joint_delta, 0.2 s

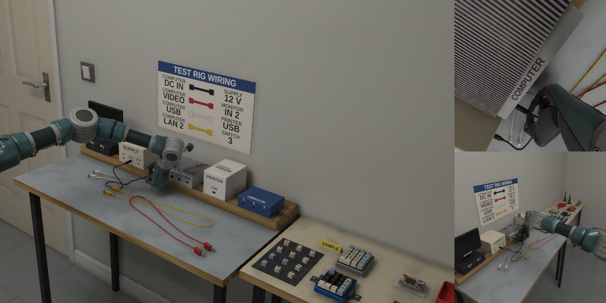R joints 115 73 93 54 92 99 -139, 129 -747 58, 93 22 -30, -29 -8 -95, 0, tips 17 38 107, 19 55 108, 7 45 62, -10 44 56, -22 42 51. Torso joints 592. Base. Camera -1418 37 903, 74 -55 -39, -58 -81 5

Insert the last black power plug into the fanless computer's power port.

R500505505483499496512500t507530473i507474474m500500500r500499500l500500500 B500500500
